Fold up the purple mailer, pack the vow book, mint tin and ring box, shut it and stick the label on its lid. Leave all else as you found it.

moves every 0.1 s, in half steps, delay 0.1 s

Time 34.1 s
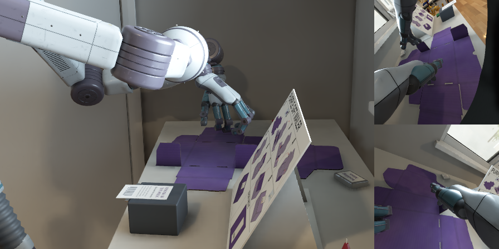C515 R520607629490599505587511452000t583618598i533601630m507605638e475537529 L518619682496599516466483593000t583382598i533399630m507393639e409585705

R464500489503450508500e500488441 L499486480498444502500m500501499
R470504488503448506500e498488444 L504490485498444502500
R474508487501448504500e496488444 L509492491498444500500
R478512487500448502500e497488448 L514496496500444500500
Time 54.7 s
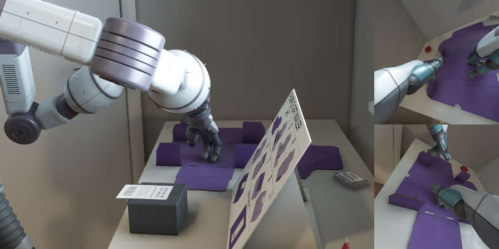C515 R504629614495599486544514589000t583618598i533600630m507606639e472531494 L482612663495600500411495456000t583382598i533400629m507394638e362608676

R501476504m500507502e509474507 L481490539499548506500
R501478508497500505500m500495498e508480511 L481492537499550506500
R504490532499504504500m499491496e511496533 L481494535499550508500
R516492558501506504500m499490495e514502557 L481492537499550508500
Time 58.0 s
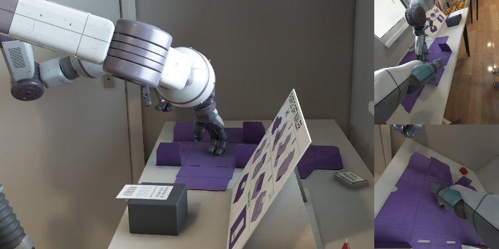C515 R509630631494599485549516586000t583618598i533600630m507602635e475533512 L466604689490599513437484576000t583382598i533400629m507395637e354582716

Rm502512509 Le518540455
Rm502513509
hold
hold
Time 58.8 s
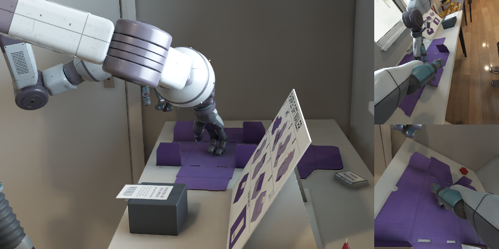C515 R509630631494599485548516586000t583618598i533600630m507603635e475533512 L467604690492599513446485582000t583382598i533400629m507395637e358589710

L519512520500550502500e530438570
Rm502513509 L521512521500552502500e537444559
L521512521500552500500
L519514518498552500500e539448547
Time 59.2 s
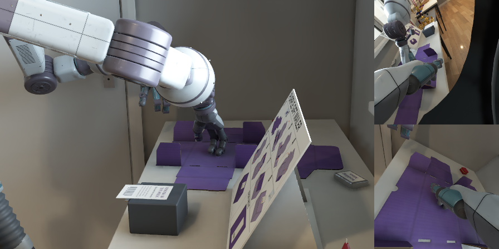C515 R509630631494599485548516586000t583618598i533600630m507602635e475533512 L470606694497599516480484597000t583382598i533400629m507395637e365578722

L518520516498548502500e538436553
Rm501514509 L520528515500540502500e536454537
L518546512500524500500
L515558504498510500500
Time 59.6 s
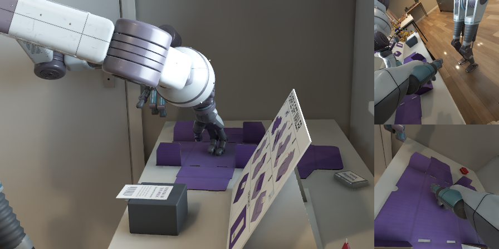C515 R509630631494599485548516586000t583618598i533600630m507602635e475533512 L473610697502599516513484598000t583382598i533400629m507395637e373567731

L514560500
L514560500
L512552500
L510542503
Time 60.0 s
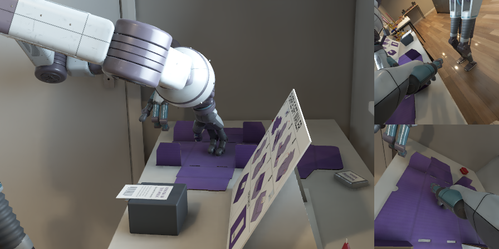C515 R509630631494599485548516586000t583618598i533600630m507603635e475533512 L475622696503599515515485598000t583382598i533400629m507395637e374570729

L506526503
hold
Rm502514509
L504504501
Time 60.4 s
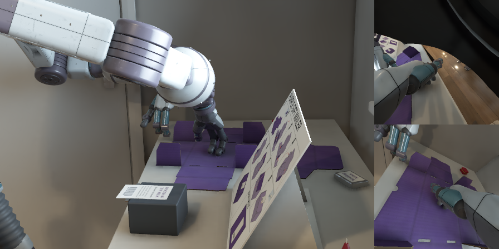C515 R509630631494599485548516586000t583618598i533600630m507603635e475533512 L476626696503599515515485598000t583382598i533400629m507395637e375571728

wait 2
L504506501
L504508501
hold
L505506503
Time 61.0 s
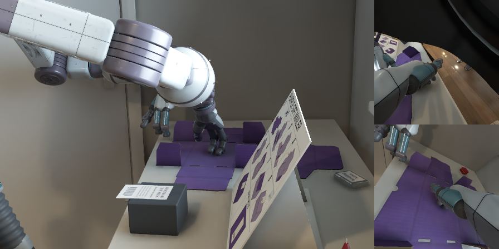C515 R509630631494599485548516586000t583618598i533600630m507603635e475533512 L476627696503599515515485598000t583382598i533400629m507395637e375572728

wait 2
Le498514488
Le498530474
Le501540464
Le501540464
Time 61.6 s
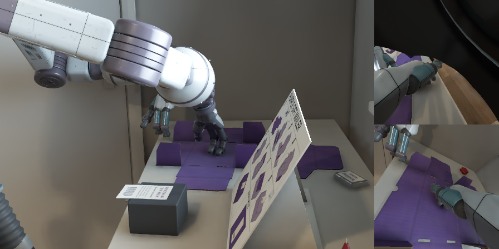C515 R509630631494599485548516586000t583618598i533600630m507603635e475533512 L476627696503599515515485598000t583382598i533400629m507395637e374575725

hold
hold
hold
hold
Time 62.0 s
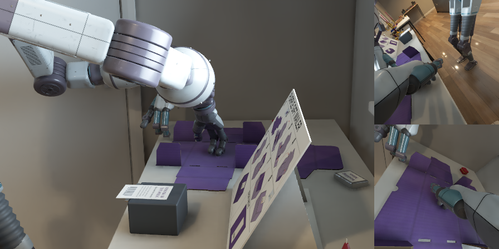C515 R509630631494599485548516586000t583618598i533600630m507603635e475533512 L475627696503599515515485598000t583382598i533400629m507395637e375580720

L514500502499500494500
L522492501498502488500e497508492
L526482498498504484500
L526474498498504484500
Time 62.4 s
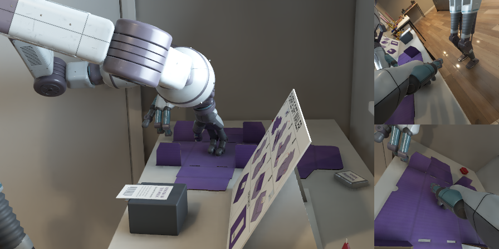C515 R509630631494599485548516586000t583618598i533600630m507603635e475533512 L478625696508599515515484598000t583382598i533400629m507395637e374580720

L526470498499502490500
L530468498499500494500
L534470497m499500500
L536472497
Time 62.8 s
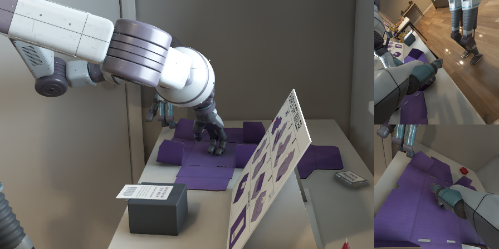C515 R509630631494599485548516586000t583618598i533600630m507603635e475533512 L483618695516598514515484597000t583382598i533400629m508395637e376580720

L542476496m498500500
L546482496
L548488493e544484510
L548490495e541470520
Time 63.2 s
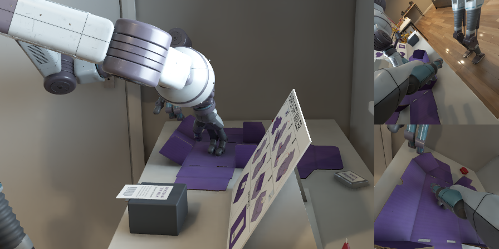C515 R509630631494599485548516586000t583618598i533600630m507603635e475533512 L490612694517598513516484597000t583382598i533400629m507395637e384578721

L550496495m498500501e542476512
L552500495
L550510493
L550516493
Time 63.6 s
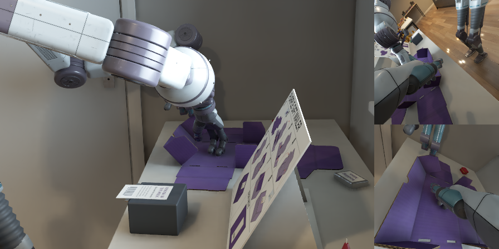C515 R509630631494599485548516586000t583618598i533600630m507603635e475533512 L499608692517598513516484598000t583382598i533400629m506395637e393574723

L548524493500490502500
L544530494502484502500m500499501
L528528496504480501500
L512524498506480501500
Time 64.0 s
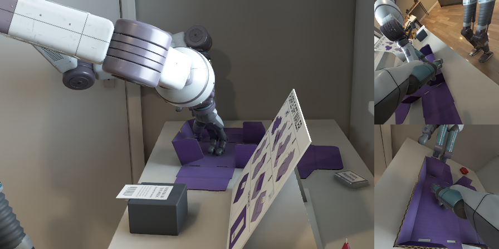C515 R509630631494599485548516586000t583618598i533600630m507603635e475533512 L508610690516598513510486598000t583382598i533400629m505395637e401575720

L504518501506484499500m501500501
Rm502513509 L501516504504490499500m502500501
hold
L503516504
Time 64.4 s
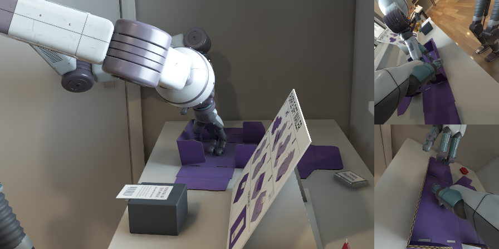C515 R509630631494599485548516586000t583618598i533600630m507603635e475533512 L509611690515598516498484599000t583382598i533400629m506395637e399577719

L503516504505500503500
L503516504
Rm502512510 Lm502500501
hold
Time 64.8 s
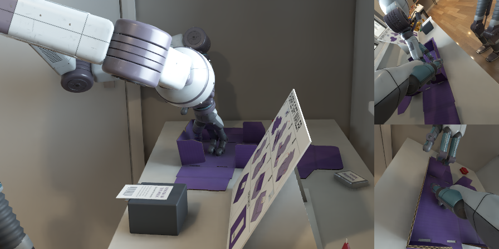C515 R509630631494599485548516586000t583618598i533600630m507603635e475533512 L509611689515598516497484599000t583382598i533400629m506395637e399577719

L503512504504502499500
L505506503503506494500
L510494503502510488500
L522484499499512482500
L553480491500510484500e531502488
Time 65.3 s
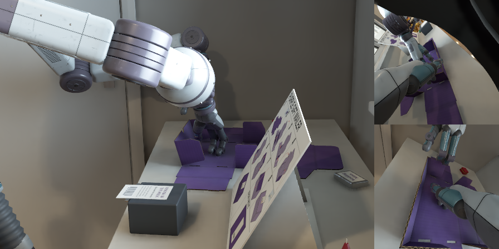C515 R509630631494599485548516586000t583618598i533600630m507602635e475533512 L510610689521597515500484599000t583382598i533400629m508395638e397577719

L583480484501508492500i500500501m499500499e573498476
Rm502513509 L600486482501504506500e606486467
L603498486501498518500e619476459
Rm502514509 L604504489501494522500e629476441
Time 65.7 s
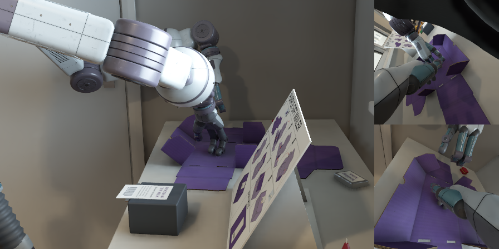C515 R509630631494599485548516586000t583618598i533600630m507603635e475533512 L524605686527595514505485599000t583382598i533400630m507395637e411576715

L601510488502494526500e632470431
L603514484502494526500e631456429
L606516481501492524500
L600520482501490522500
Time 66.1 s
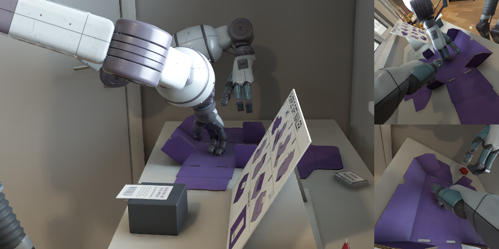C515 R509630631494599485548516586000t583618598i533600630m507603635e475533512 L545605683509599514504485599000t583382598i533400630m507395637e439568701

Rm501514509 L585522484503492518500
L573522488502494516500
L555532490502494512500
L532548496
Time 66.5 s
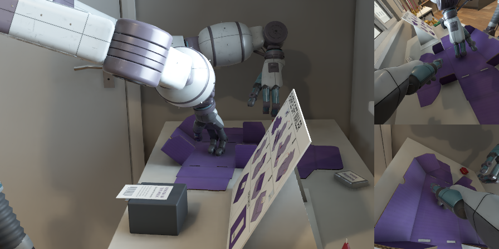C515 R509630631494599485548516586000t583618598i533600630m507603635e475533512 L563608680493599515501485599000t583382598i533400630m507395637e464552685

L510566501502498502500
L499570506
L497564505
Rm502514509 L497556505
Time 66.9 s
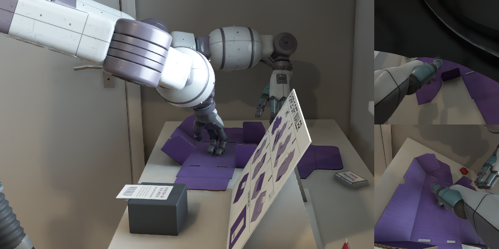C515 R509630631494599485548516586000t583618598i533600630m507603635e475533512 L566619679489598515499485599000t583382598i533400630m507395637e470547678

L500540502
hold
hold
hold
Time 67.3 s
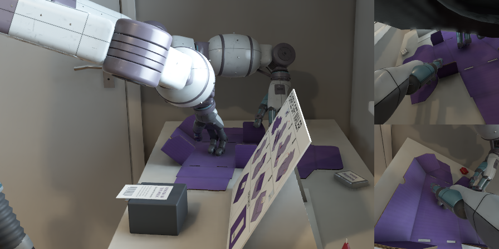C515 R509630631494599485548516586000t583618598i533600630m507603635e475533512 L564626679490598515499484599000t583382598i533400630m507395637e469549677

Rm502515509
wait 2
L505510503
hold
Rm501515509
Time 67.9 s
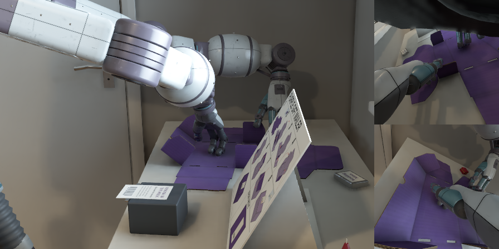C515 R509630631494599485548516586000t583618598i533600630m507603635e475533512 L564626679490598515499484599000t583382598i533400630m507395637e469549677

hold
hold
L503508504500506500500
L501504506500510500500
Rm502515509 L499498506500518498500
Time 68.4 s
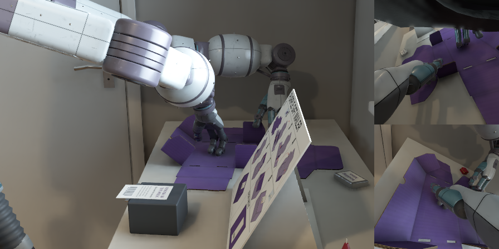C515 R509630631494599485548516586000t583618598i533600630m507603635e475533512 L564626679491598516502484599000t583382598i533400630m507395637e469549677

L495492509499524494500
L487484510499518494500
L479476511499510494500
L475472510497506492500i501500499
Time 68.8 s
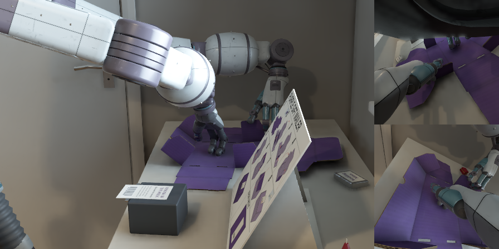C515 R509630631493599485548516586000t583618598i533600630m507603635e475533512 L562622680497599517514484598000t583382598i532400630m507395637e466552680

L471472510497504492500
L467476511i502500499
L465482511498502498500i502500500
L463488513
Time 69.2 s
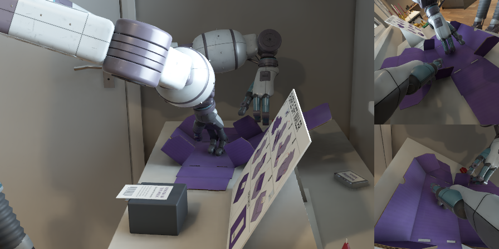C515 R509630631494599485548516586000t583618598i533600630m507603635e475533511 L556614681503599516515484598000t583382598i532400629m507395637e456560689

Rm501515509 L461492512i502500501
L459498512
L457502512502500502500
L457508510506500501500
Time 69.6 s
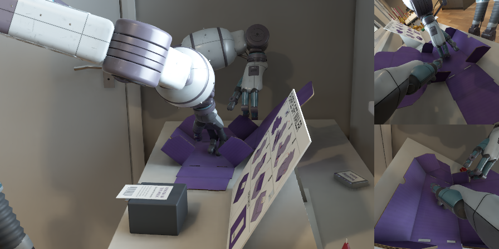C515 R508630631494599485548516586000t583618598i533600630m507603635e475533512 L547610683503599515514484598000t583382598i533400629m507395637e447565696

L457510510510502501500i501499501
L459512512508502501500
L460512514e457504540
L458514514502500502500i499500500e455492551
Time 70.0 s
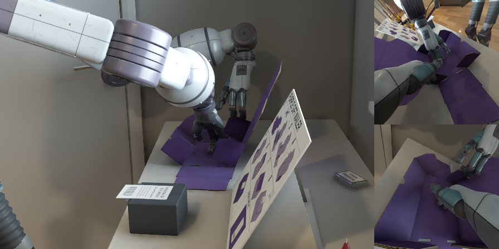C515 R508630631494599485548516586000t583618598i533600630m507603635e475533512 L537609685504598520514480597000t583382598i534399630m506395636e438569702

Rm502514509 L458516514502498502500m501499502e455496543
L461518512500492502500
L467522507499486504500
L475524508501482504500
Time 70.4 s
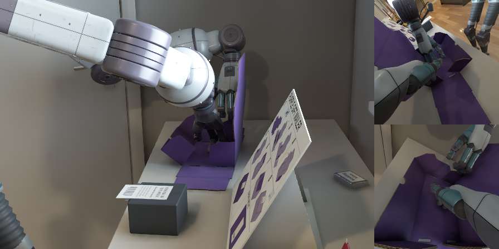C515 R508630631494599485548516586000t583618598i533600630m507603635e475533512 L528611687503598521510479597000t583382598i533399630m507395637e428569711

L481526507504482501500
L487528508504486501500
L491530507505492503500
hold
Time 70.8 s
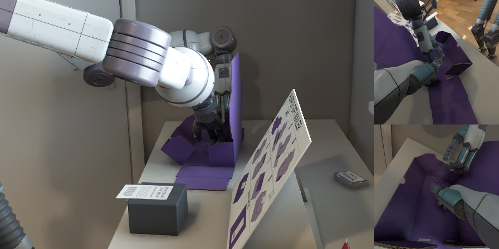C515 R508630630494599485548516586000t583618598i533600630m507604635e475533512 L523612687502598520498480598000t583382598i533399630m506396636e421571713

Rm502513509 Lm501498503
hold
L503528506509500505500
Lm501498503
R491548493486498514500m502512509
